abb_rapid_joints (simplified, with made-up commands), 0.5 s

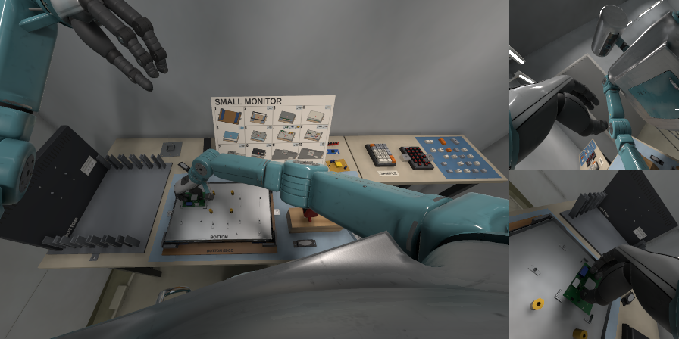R joints 53 -7 -74 47 64 -45 -32, 462 124 47, 2 -3 -100, 24 97 -3, 36, tips 15 22 125, 21 75 125, 4 71 125. L joints 81 14 -38 62 138 -109 -59, 400 59 528, -46 -46 -76, 54 54 -65, 34, tips 15 -22 124, 21 -72 125, 4 -71 125. Torso joints 420. Base. Head -16 54. Camera 105 -20 658, 56 -16 -81, -27 -96 0
T_ROB_R: MoveAbsJ [52.9,-7.3,-73.7,46.6,63.8,-44.5,-32.2], v10, fine, tool0;
T_ROB_R: g_MoveTo 36.5;
T_ROB_R: Set_thumb [15.3,21.8,124.5];
T_ROB_R: Set_index [21.1,75.4,124.7];
T_ROB_R: Set_middle [4.0,71.2,125.1];
T_ROB_L: MoveAbsJ [80.8,13.9,-38.3,61.7,138.1,-109.3,-58.7], v10, fine, tool0;
T_ROB_L: g_MoveTo 34.2;
T_ROB_L: Set_thumb [15.0,-22.3,124.1];
T_ROB_L: Set_index [21.0,-71.5,125.5];
T_ROB_L: Set_middle [4.1,-71.4,125.2];
Set_torso [419.9];
Set_base [0.0,0.0,0.0];
Set_head [-15.6,54.5];

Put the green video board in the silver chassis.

T_ROB_R: MoveAbsJ [59.1,-4.0,-82.8,53.5,69.1,-43.6,-24.0], v80, fine, tool0;
T_ROB_R: g_MoveTo 35.8;
T_ROB_R: Set_thumb [15.1,21.8,124.7];
T_ROB_R: Set_index [21.2,73.3,126.1];
T_ROB_R: Set_middle [4.1,71.0,125.2];
T_ROB_L: MoveAbsJ [80.9,14.0,-38.3,61.8,138.2,-109.3,-58.6], v10, fine, tool0;
T_ROB_L: g_MoveTo 34.4;
T_ROB_L: Set_thumb [14.8,-22.3,124.1];
T_ROB_L: Set_index [21.0,-71.9,124.8];
T_ROB_L: Set_middle [4.1,-71.9,125.4];
